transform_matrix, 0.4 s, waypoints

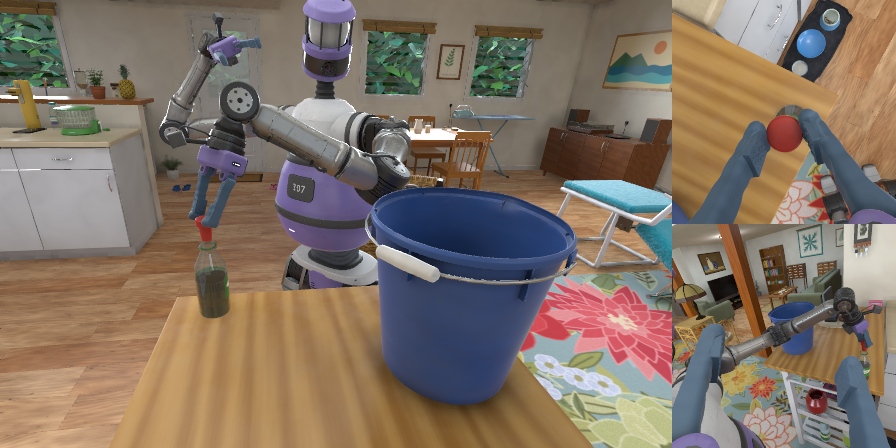R 272 -121 1432, 26 96 -7, 86 -27 -43, 100. L 656 213 1137, 43 -3 -90, -7 -100 0, 29. Camera 999 756 1379, -75 -54 -39, -60 80 3
right matrix: 0.429 0.864 0.264 0.272 -0.053 -0.268 0.962 -0.121 0.902 -0.427 -0.069 1.432; gripper: 0.100
left matrix: 0.899 -0.071 0.432 0.656 -0.064 -0.998 -0.031 0.213 0.433 0.000 -0.902 1.137; gripper: 0.029

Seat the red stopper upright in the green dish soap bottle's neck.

right matrix: 0.430 0.864 0.264 0.273 -0.052 -0.268 0.962 -0.121 0.901 -0.427 -0.070 1.432
left matrix: 0.901 -0.071 0.428 0.656 -0.064 -0.997 -0.030 0.213 0.429 0.000 -0.903 1.127; gripper: 0.018
